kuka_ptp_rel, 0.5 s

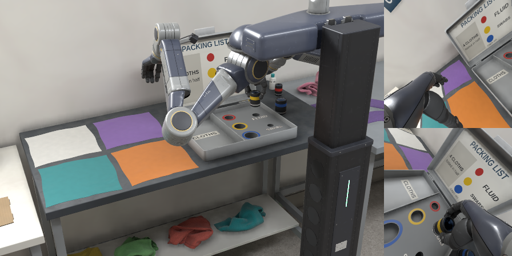R joints 31 57 -86 122 31 -90 55, 388 -14 145, -1 0 -100, 91 42 -1, 33, tips 15 24 124, 24 73 125, 6 72 125, -10 43 56, -22 42 51. L joints 103 71 -50 121 85 -97 9, 329 401 293, 0 0 -100, -100 0 0, 96, tips 15 12 123, 21 -106 124, 4 -106 125, -13 -107 122, -28 -104 102. Torso joints 636. Base. Camera -1157 969 924, 81 -37 -45, -43 -90 -3

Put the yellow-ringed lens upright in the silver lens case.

R: PTP_REL {A1 -12.62, A2 -1.23, A3 -0.91, A4 -6.86, A5 -4.43, A6 2.15, A7 3.43}
R: GRIP(18.3)
L: PTP_REL {A1 -0.02, A2 0.02, A3 0.00, A4 0.08, A5 -0.01, A6 -0.01, A7 0.09}
